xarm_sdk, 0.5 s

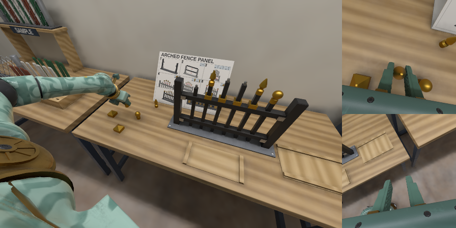R 408 -463 394, 50 0 -86, 0 -100 0, 28. L 512 586 77, 49 13 -86, 26 -97 0, 21. Base. Head 35 44. Camera 180 47 550, 59 42 -69, 58 -82 0
right.set_servo_cartesian([407.8, -462.6, 394.1, 180.0, -30.2, 0.0])
right.set_gripper_position(219)
left.set_servo_cartesian([512.5, 585.7, 77.0, -179.9, -30.2, 14.9])
left.set_gripper_position(162)
base.move(0.0, 0.0, 0.0)
head.move(35.3, 43.8)

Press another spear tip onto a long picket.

right.set_servo_cartesian([408.0, -462.6, 394.0, 180.0, -30.2, 0.0])
left.set_servo_cartesian([513.6, 570.8, 92.1, -180.0, -30.0, 14.9])
left.set_gripper_position(0)
